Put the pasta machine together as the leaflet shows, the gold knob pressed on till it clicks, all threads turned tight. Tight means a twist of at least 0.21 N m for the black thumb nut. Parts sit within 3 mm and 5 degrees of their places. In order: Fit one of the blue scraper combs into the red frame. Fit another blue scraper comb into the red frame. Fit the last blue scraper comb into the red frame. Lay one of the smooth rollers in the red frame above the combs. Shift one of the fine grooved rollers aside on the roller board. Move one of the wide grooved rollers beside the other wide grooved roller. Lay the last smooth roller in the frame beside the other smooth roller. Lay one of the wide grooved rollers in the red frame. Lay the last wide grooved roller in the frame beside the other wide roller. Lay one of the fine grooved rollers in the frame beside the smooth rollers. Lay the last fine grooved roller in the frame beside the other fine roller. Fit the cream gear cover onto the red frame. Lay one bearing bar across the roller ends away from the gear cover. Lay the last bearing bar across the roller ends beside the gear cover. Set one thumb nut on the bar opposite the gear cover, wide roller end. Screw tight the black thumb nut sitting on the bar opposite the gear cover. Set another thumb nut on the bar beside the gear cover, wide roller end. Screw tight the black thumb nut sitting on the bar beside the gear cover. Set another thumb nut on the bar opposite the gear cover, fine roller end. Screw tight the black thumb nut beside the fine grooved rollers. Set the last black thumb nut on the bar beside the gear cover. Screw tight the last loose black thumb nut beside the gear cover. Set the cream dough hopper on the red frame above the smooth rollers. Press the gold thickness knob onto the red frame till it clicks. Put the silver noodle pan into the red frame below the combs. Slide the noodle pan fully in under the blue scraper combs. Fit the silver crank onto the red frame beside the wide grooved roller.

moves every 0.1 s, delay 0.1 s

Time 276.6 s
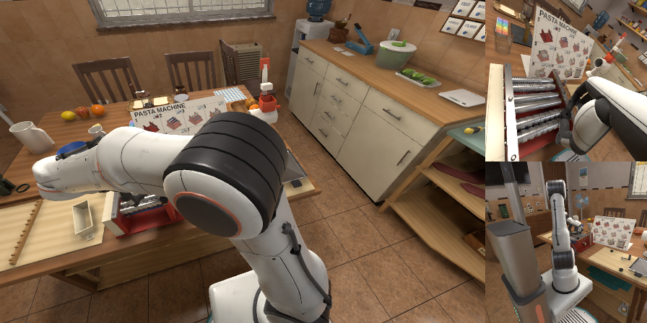C546 R416643346501600501537499593010t525545654i525587656m509564589r486561580l469560572e499538283 E482546

R459497470499486502500
R462497472499487501500
R471497478499490501500
R480498484499493502500
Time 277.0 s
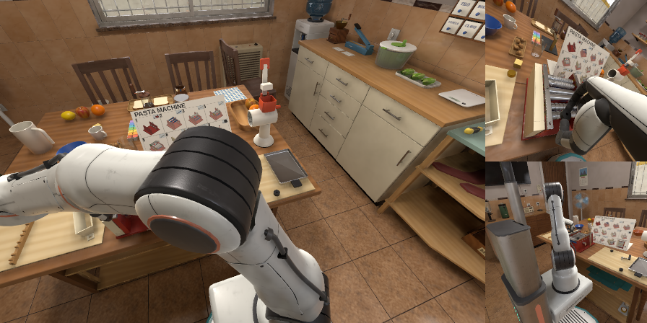C546 R401642335501600500521499598010t525545654i525587656m509564589r486561580l469560572e493540281 E482546

R490499492500496502500
R498500498500498501500
R500500500
hold
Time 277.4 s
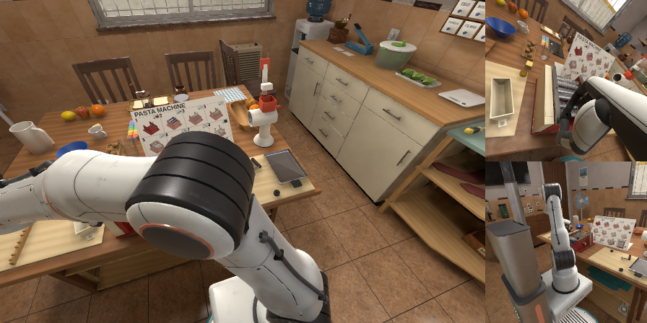C546 R399642334501600500518500598010t525545654i525587656m509564589r486561580l469560572e492540280 E482546

R501499500
hold
hold
R501505501
R501510502
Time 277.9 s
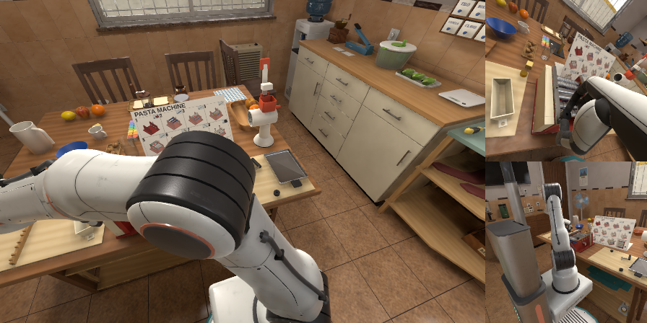C546 R399644335500600500518500598010t525545654i525587656m509564589r486561580l469560572e492541280 E482546

R501511501
R501508501
R501506500
R501505500500502500500
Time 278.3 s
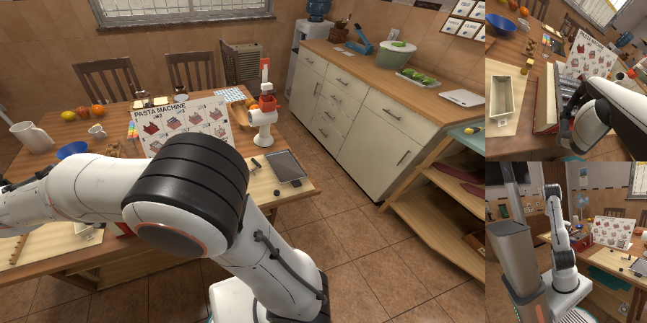C546 R399647335500600500518500598010t525545654i525587656m509564589r486561580l469560572e491541281 E482546

R501503499500508500500
R501501499500515500500
R500500499500518500500
R500500499500519500500
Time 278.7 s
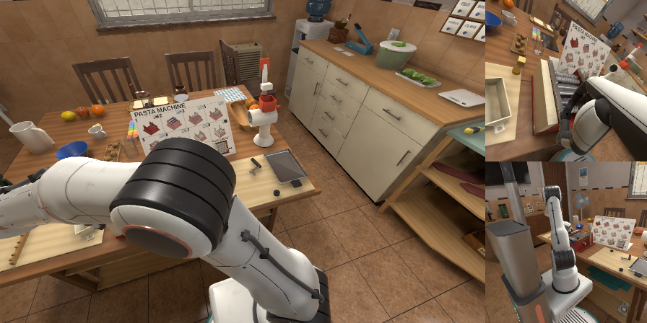C546 R399648335500600500540499591010t524545654i525587656m509564589r486561580l469560572e485544282 E482546

R500500499500519500500
R500500499499518500500
R500500499499519500500
R500500500499519499500
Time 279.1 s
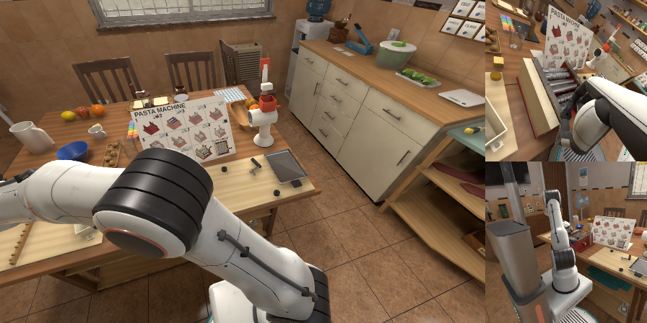C546 R399648334500600500562500579010t524545654i525587656m509564589r486561580l469560572e478550284 E482546

R500500500499519499500
R500499500500517500500
R500497500500511500500
R501495500
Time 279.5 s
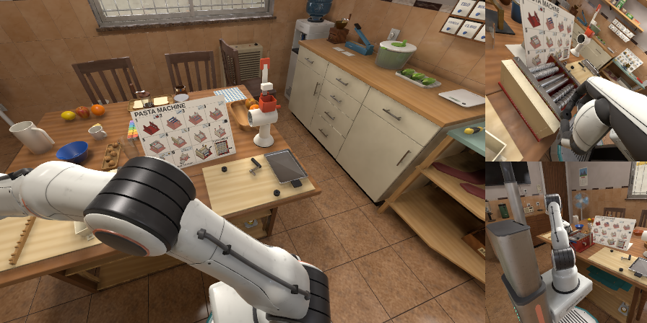C546 R399648334501600501579499562010t524545654i525587656m509564589r486561580l469560572e473555286 E482546

hold
hold
hold
R501499500
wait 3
R501499500
hold
hold
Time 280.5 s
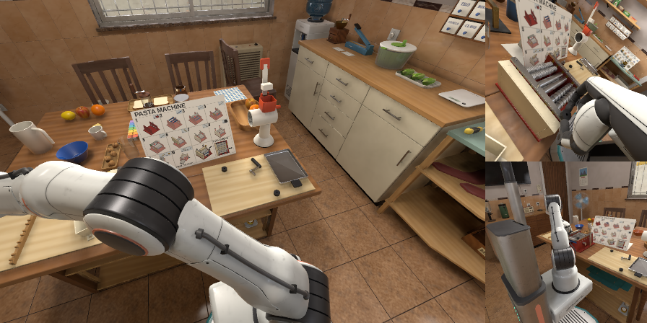C546 R399648334501600500579499561012t524543654i525588656m509564589r486561580l468560572e472555286 E482546

hold
Rt501505498i501494497
Rt500502499i500498499
Rt500499500i500501500r501500500l499500500
Rt500499500
Rt500498500i500502500
Rt501498500i500502500
Rt500496500i499504500r499500500l501500500
Rt500497500
Rt500499500m500498507r499499502l501500502
Ri500501500m500497510r500497509l502496505
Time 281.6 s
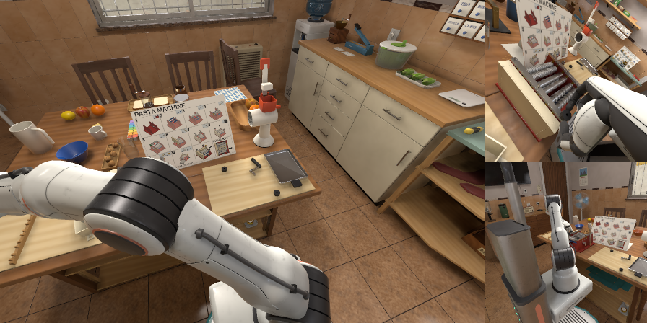C546 R399648334501600500579499561018t524539654i524593657m509563590r486560580l468560573e472555286 E482546

R500499501m500498512r500499507l501497508
R495498507m500500509r500499504l501498504
R489498511m500501506r500500503l500500502
R486498505499499501500l501500502
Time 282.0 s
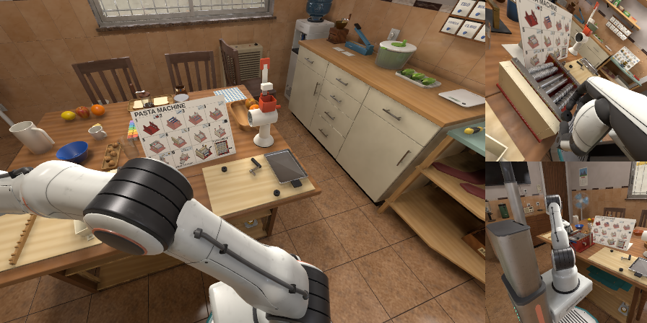C546 R397647336501600500579499561017t524539654i524593657m509562603r486558588l469556579e470558287 E482546

R490499494500498501500m500500502r500500503l500501504
R507499480501497501500r500500503l500500502
R523499474500497501500r500500503l500500502
R529499487499497500500
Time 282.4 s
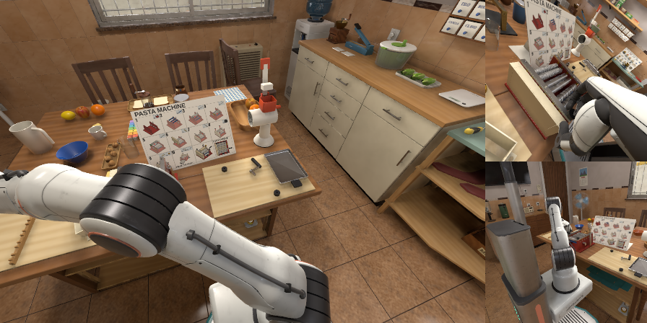C546 R398648330500600499577501564018t524539654i524596657m509562605r486558592l469556583e473554284 E482546

R521499510i500496499r500499502l501499502
R500499526500498500500
R481499527500498500500i500500499
R474499510501498499500t504504500i500501500
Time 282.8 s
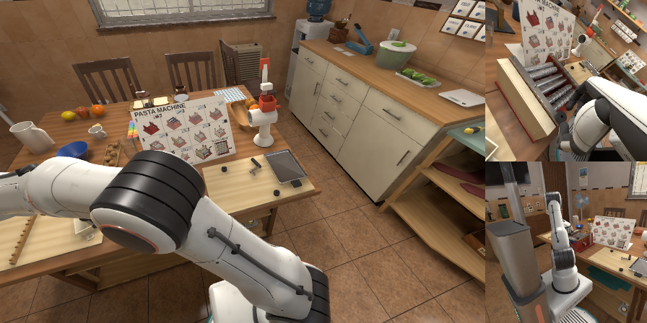C546 R400647336500600499574501567021t520535655i524593656m509562605r486557594l470555584e474554287 E482546

R482500490500498500500i500501500
R503499473500497501500
R523498473501497501500
R529499489500498501500i500496500
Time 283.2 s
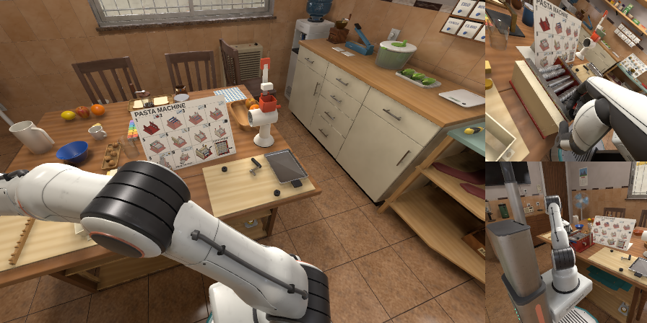C546 R397647332501600500571500570018t524540655i524598657m509562605r486557594l470555584e476552283 E482546

R520499512500498500500i500496499
R498499526499498499500
R479499525500497499500t500499500
R473500508501497500500t504503499
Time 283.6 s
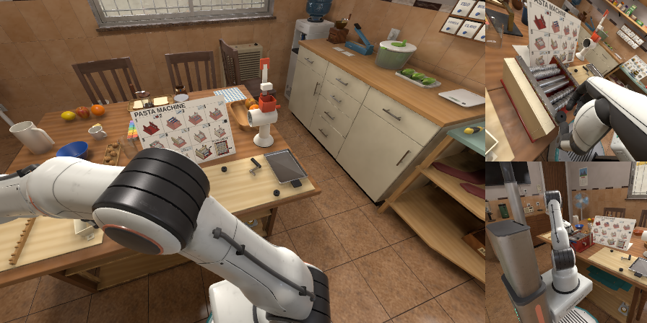C546 R398647338500600500568500573020t522536656i524593656m509562605r486557594l470555584e475552286 E482546

R483500488500498500500t503505498
R505499474500498501500t501502499
R525499475500497501500
R530499491500498501500t500500501
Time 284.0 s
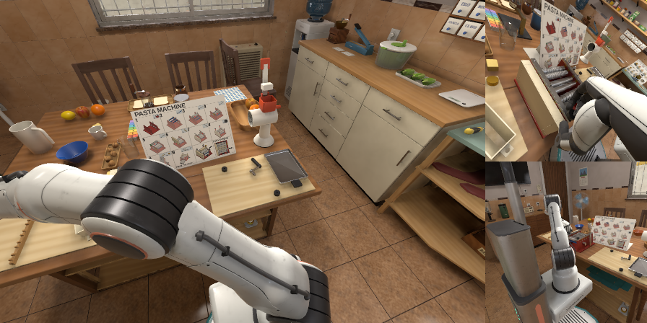C546 R397648332501600500566500575018t525540654i524597657m509562605r486557594l470555584e478550283 E482546

R519498512501498500500
R496500526500498500500t499499500
R476500524499498500500
R473499506500498499500t504503499
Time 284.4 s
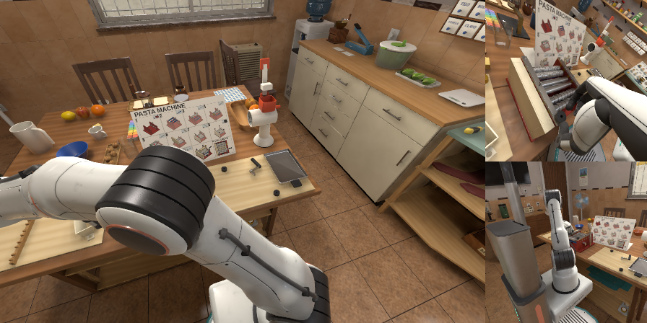C546 R399648337500600500563501578022t520535656i524593656m509562605r486557594l470555584e477551286 E482546

R484500486500498500500t504506499
R507499474501497501500t501502500
R527499477501497501500
R530499494499498501500t499499500
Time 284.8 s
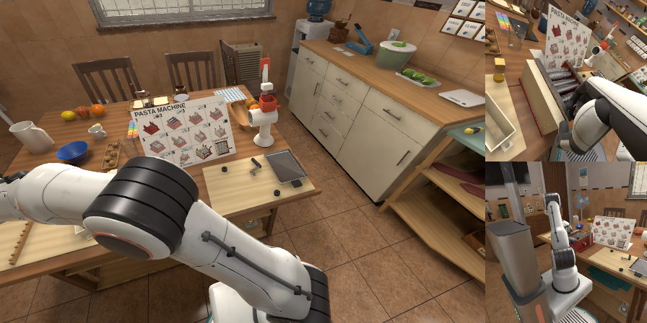C546 R399648331500600500559500581017t525541655i524596657m509562605r486557594l470555584e480548282 E482546

R517499514500498500500
R494499526500498499500
R475500522500497499500
R472499504t504503500
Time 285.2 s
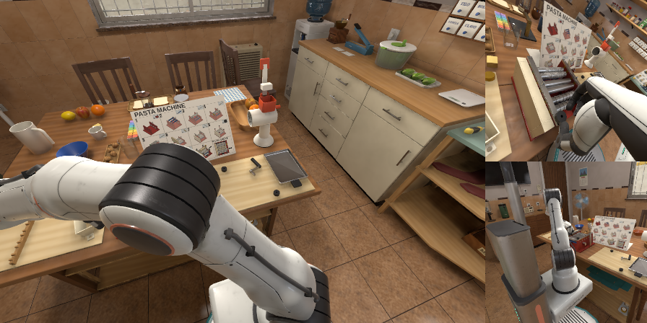C546 R397647338500600500556500583021t521535655i524593656m509562605r486557594l470555584e478550285 E482546

R485500484500498500500t504506499
R509499474500497501500t501502499
R529499480500497501500
R531499496499498501500t500499500
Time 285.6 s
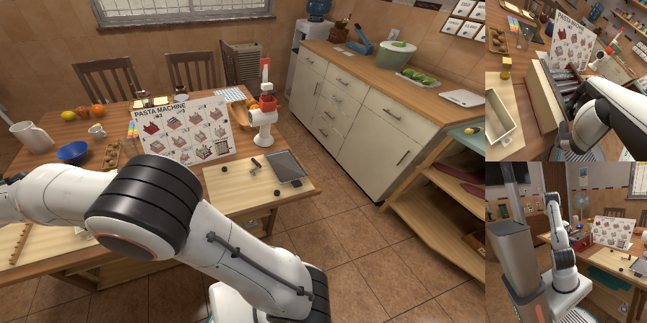C546 R397648332501600500553500585018t525541654i524597657m509562605r486557594l470555584e482547281 E482546

R517498515500498501500
R492499525500498500500
R473500519500498499500
R472500501501498499500t504504500
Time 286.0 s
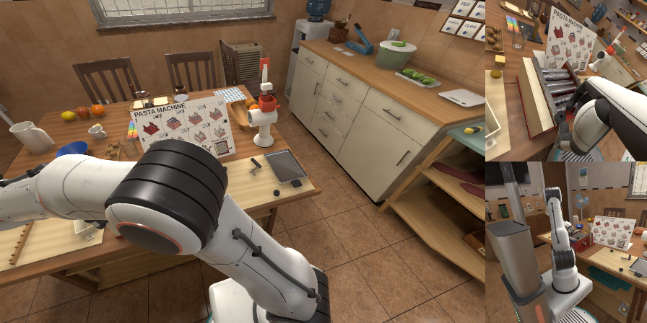C546 R399648337500600499550501587022t521535655i524593656m509562605r486557594l470555584e480548284 E482546

R486500484501498500500t503506499
R511499475500497501500t500502500
R530499481500497501500
R531500499t499499500
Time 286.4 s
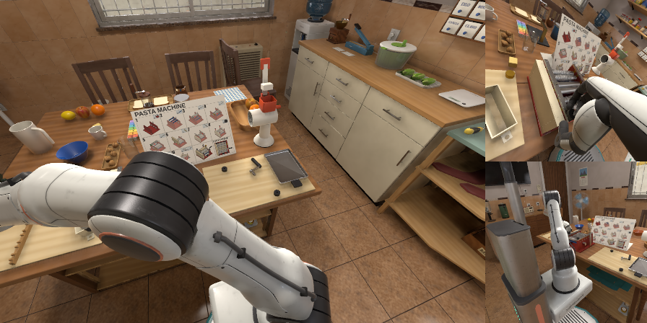C546 R398648332501600500546500589018t525541655i524597657m509562605r486557594l470555584e484545281 E482546

R515499517500498500500
R490499524500497499500
R472499517500498500500
R472499499501498500500t504504499
